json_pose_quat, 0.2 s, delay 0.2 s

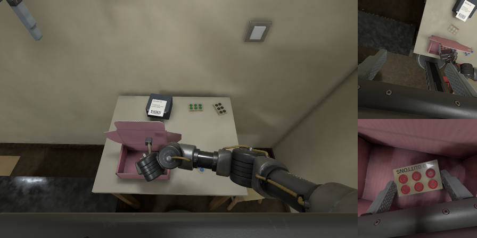R 399 125 40, 42 17 -89, 38 -93 0, 85. L 504 384 566, 0 0 -100, 0 -100 0, 110. Base. Head 0 56. Camera 121 0 788, 56 0 -83, 0 -100 0
{"right": {"position": [0.399, 0.125, 0.040], "rotation": [0.043, -0.954, -0.188, -0.227], "gripper": 0.085}, "left": {"position": [0.504, 0.384, 0.566], "rotation": [0.000, 1.000, 0.000, 0.000], "gripper": 0.110}, "base": [0.000, 0.000, 0.000], "head": [0.000, 0.980]}

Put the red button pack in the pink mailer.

{"right": {"position": [0.403, 0.125, 0.021], "rotation": [0.044, -0.955, -0.190, -0.222], "gripper": 0.096}, "head": [0.000, 0.979]}
